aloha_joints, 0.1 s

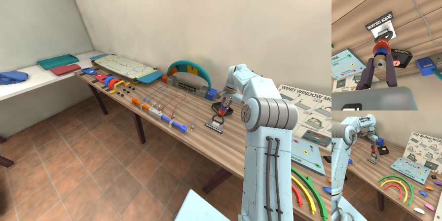R joints -27 46 -6 55 -24 95 5, 646 266 1015, -1 0 -100, 20 98 0, 26. Torso joints 468. Base. Camera 6 234 1460, 58 44 -69, 60 -80 0
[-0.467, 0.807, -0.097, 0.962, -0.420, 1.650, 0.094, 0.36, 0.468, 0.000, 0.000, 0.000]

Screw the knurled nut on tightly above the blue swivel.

[-0.502, 0.827, -0.203, 0.936, -0.350, 1.675, 0.498, 0.00, 0.468, 0.000, 0.000, 0.000]
